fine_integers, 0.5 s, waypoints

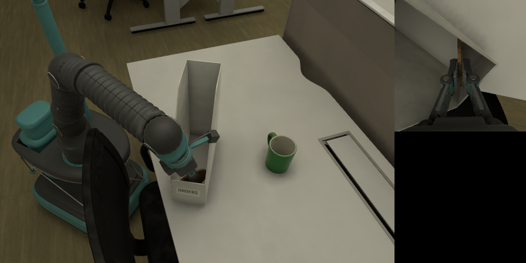R 653 -93 803, 10 31 -95, 84 -54 -8, 5. Camera 878 -487 1508, -30 57 -76, 89 46 0
65273,-9279,80326,-25518,-13672,-3511,502

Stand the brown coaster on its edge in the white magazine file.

65430,-9318,80145,-25540,-13665,-3398,2002
